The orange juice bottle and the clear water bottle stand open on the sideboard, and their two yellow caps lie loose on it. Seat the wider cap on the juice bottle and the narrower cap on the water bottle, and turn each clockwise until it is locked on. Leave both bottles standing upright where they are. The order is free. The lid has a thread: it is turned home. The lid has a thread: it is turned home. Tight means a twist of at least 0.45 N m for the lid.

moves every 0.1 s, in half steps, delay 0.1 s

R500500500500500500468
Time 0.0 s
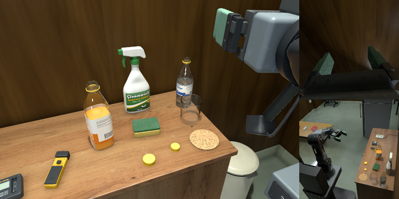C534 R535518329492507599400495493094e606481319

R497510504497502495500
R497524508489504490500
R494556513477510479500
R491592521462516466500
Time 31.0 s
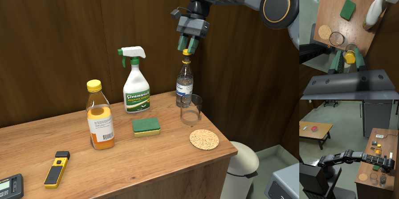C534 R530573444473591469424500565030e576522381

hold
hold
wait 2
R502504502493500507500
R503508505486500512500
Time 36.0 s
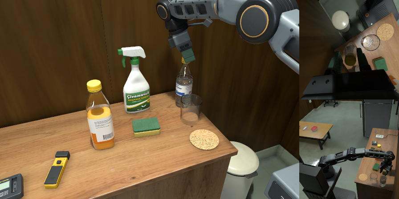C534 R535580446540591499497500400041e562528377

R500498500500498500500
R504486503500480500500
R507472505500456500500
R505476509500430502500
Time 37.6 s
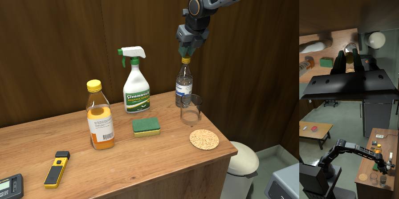C534 R530576450480591535588501548021e578501363

R490498488502402502500
R491500489500398502500
R494500487500398502500
R498500488502408502500
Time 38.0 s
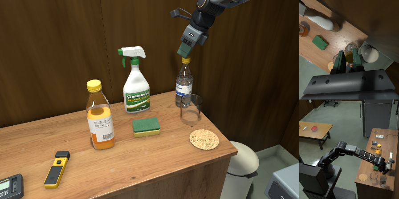C534 R528576447462591514535500594021e580504368

R499500490502426502500
R501500494500452502500
R501500496500478500500
R500500498
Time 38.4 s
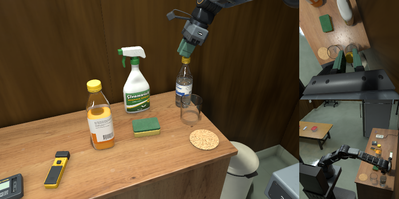C534 R528576445459591493484500599021e580510374

hold
hold
hold
hold
R498508500
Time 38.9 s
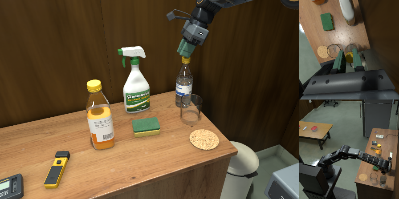C534 R528576445460591491479500598021e580510374

R498516500
R498520500498502500500
R498526500496504497500
R496534499496508497500
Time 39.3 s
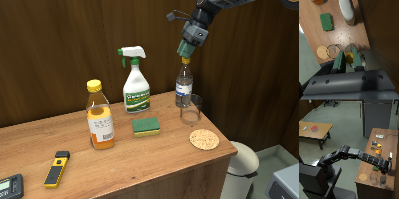C534 R528577445460591492480500598021e579510374

R496540499496514497500
R496546501494522497500
R496548501494530497500
R495552503494536497500
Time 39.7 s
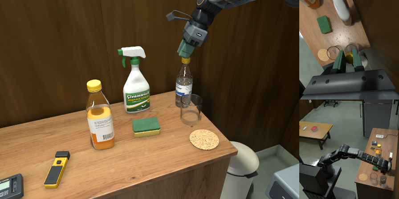C534 R528577446460592497493500600021e579510373

R495552503494540499500
R496552501494532499500
R496552501494522499500
R496552501494512499500
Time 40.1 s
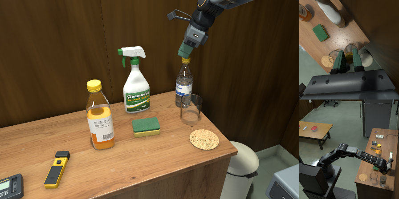C534 R528577447460591508517499599021e580506370

R496552499494506499500
hold
hold
R496554501494516499500
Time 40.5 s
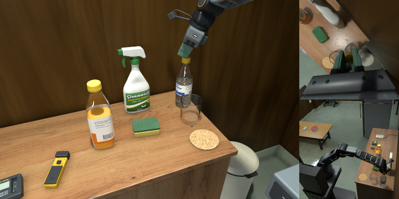C534 R528577447460591509520499598021e580506370

R497554504494534497500
R499556506494550497500
R501556506494562497500
R503556507494566497500
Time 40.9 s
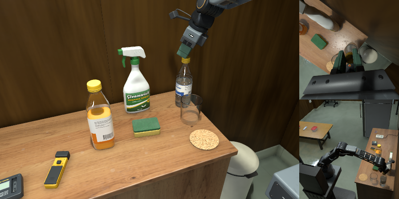C534 R528577448464591519546499589021e580504368

R503556505492562497500
R504556503494558497500
R504556501494552499500
R504556501494540499500
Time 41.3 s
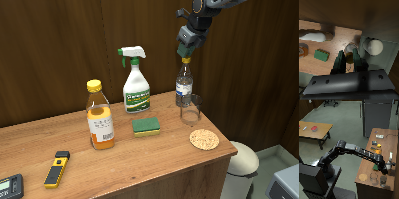C534 R529577450474591531575499566021e578502365

R502556500494528497500
hold
hold
hold
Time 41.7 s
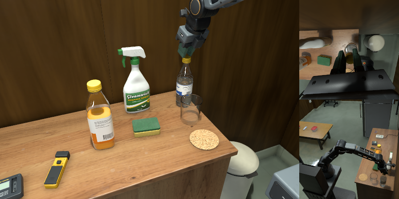C534 R530577450480591535587500550021e578502364

R498544498496502499500
R498532498496500499500
R498516498498498502500
R499500496500498502515
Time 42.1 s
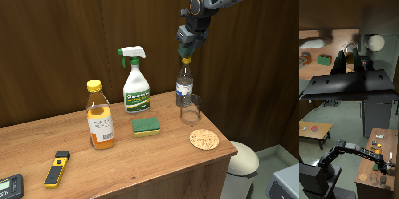C534 R530577450480592535586500550021e578501364

R501476494
R503452490500500502540
R516442472502500502540
R527450453500500500540
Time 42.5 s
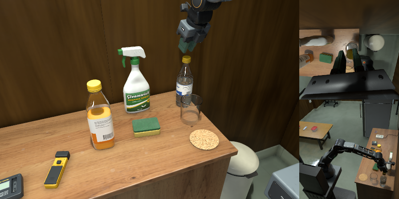C534 R530572448479591534586500551021e579499361

R533458440500500500540
R535468438500500500540
R532476444500500500540
R525482453498500500537
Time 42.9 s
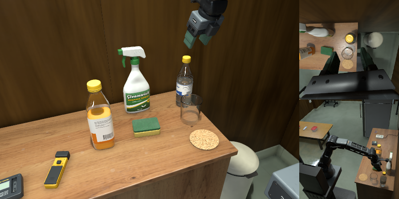C534 R537562435478591535586500551061e586490349

R516490470
R508496485
hold
R500500498
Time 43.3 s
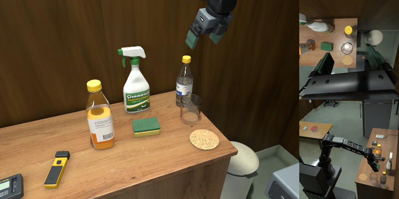C534 R540560430478591535586501551092e590487343

R500500500
hold
hold
hold
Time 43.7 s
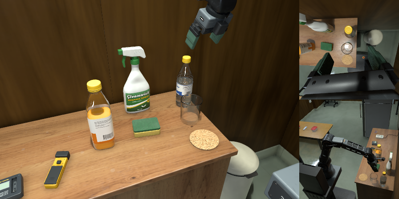C534 R540559430479591534586501551094e590486343

hold
hold
hold
hold
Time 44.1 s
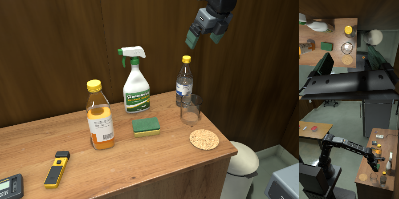C534 R540560430479591534586501551094e590486343

done
